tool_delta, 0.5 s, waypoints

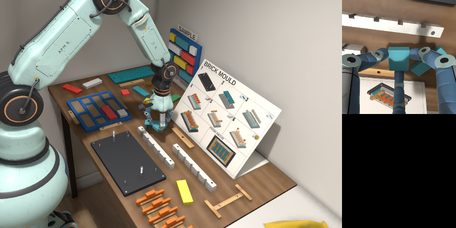R 25 768 992, 0 100 0, -19 0 98, 37, tips 0 -27 147, 22 13 146, -22 13 146. Base. Camera 844, 5 58 81, 100 -9 0

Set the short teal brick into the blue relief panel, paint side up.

R575571486500501458485t500503499i496497498m502498499 B500500500
